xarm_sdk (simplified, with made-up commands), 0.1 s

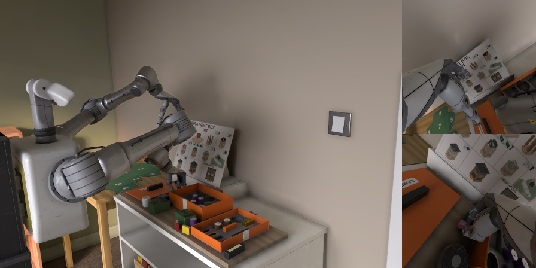R 634 165 53, 0 0 -100, 99 11 0, 3, tips 16 36 134, 17 63 135, 7 47 80, -11 43 72. L 648 187 389, 0 0 -100, -100 0 0, 104, tips 9 10 133, 25 -112 135, 6 -113 135, -11 -113 131. Base. Camera -212 -1167 665, 59 78 -21, 79 -61 -4
right.set_servo_cartesian([634.2, 165.3, 52.7, -180.0, 0.1, 96.4])
right.set_gripper_position(26)
right.move_thumb(16.2, 35.9, 133.7)
right.move_index(17.0, 63.3, 135.4)
right.move_middle(6.6, 47.3, 80.5)
right.move_ring(-10.5, 43.4, 71.5)
left.set_servo_cartesian([648.1, 187.4, 388.7, 179.9, 0.0, -90.0])
left.set_gripper_position(850)
left.move_thumb(8.8, 10.0, 133.1)
left.move_index(24.9, -112.5, 134.8)
left.move_middle(6.5, -112.6, 135.3)
left.move_ring(-11.3, -113.3, 131.3)
base.move(0.0, 0.0, 0.0)

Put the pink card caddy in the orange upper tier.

right.set_servo_cartesian([634.3, 165.5, 52.7, -179.9, 0.1, 96.4])
right.set_gripper_position(2)
right.move_thumb(16.2, 38.9, 133.7)
right.move_index(17.0, 58.3, 135.5)
right.move_middle(6.4, 47.5, 80.0)
right.move_ring(-10.5, 43.4, 71.8)
left.set_servo_cartesian([648.3, 187.3, 388.6, 179.8, 0.0, -90.0])
base.move(-0.1, 0.0, 0.0)
